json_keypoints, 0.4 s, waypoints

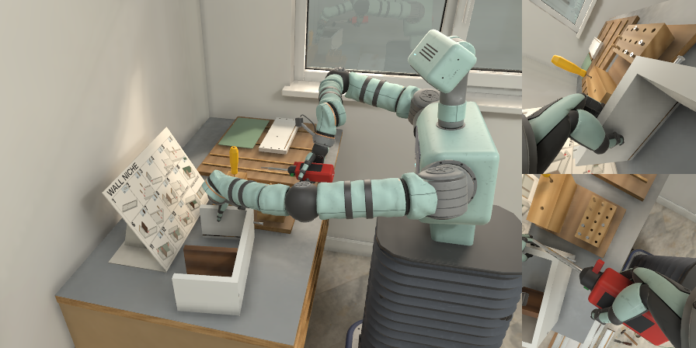R 408 48 241, 34 80 -48, -16 -46 -88, 16, tips 15 19 106, 22 53 101, 4 43 94. L 666 66 86, 22 3 -98, -14 99 0, 11, tips 12 -22 104, 21 -46 105, 6 -46 105. Base. Camera 254 1094 912, 22 -82 -52, -97 -25 -2
{"right": {"points": [366.3, -48.8, 298.7, 410.6, 56.1, 256.6, 404.8, 39.5, 224.8], "thumb": [15.4, 19.2, 105.9], "index": [22.4, 53.1, 101.4], "middle": [3.9, 43.3, 93.7]}, "left": {"points": [639.4, 63.1, 203.2, 663.4, 81.7, 86.1, 667.7, 50.8, 86.2], "thumb": [12.5, -22.0, 104.3], "index": [20.5, -45.8, 104.5], "middle": [5.5, -45.7, 105.2]}, "base": [0.0, 0.0, 0.000]}

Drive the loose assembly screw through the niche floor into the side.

{"right": {"points": [345.2, -34.6, 261.3, 378.3, 64.4, 201.2, 378.5, 51.6, 184.0], "thumb": [18.3, 57.7, 92.4], "index": [17.8, 36.0, 93.8], "middle": [4.9, 29.1, 82.6]}, "left": {"points": [639.1, 63.1, 202.5, 664.3, 76.3, 85.4, 667.1, 56.5, 85.5], "thumb": [19.0, -66.0, 79.3], "index": [15.7, -27.8, 95.3], "middle": [2.4, -21.9, 86.5]}, "base": [-0.1, 0.1, 0.000]}
